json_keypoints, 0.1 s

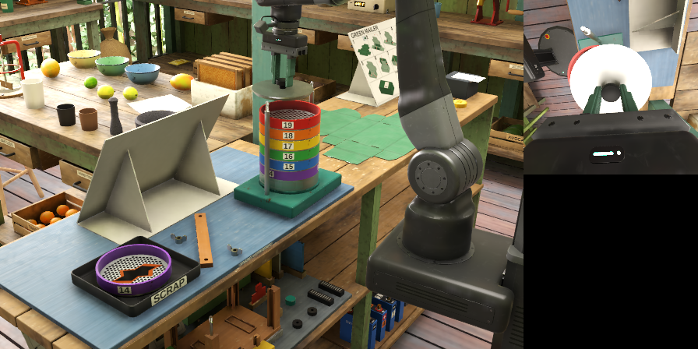R 538 -140 327, 1 6 -100, 99 -13 0, 33. Camera -261 1218 796, 49 -77 -42, -84 -54 0
{"arm": {"points": [537.1, -146.9, 447.0, 512.3, -136.8, 327.1, 564.7, -143.5, 327.3]}}

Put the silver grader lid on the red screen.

{"arm": {"points": [513.3, -141.0, 436.4, 492.2, -131.7, 316.7, 535.0, -134.9, 316.6]}}
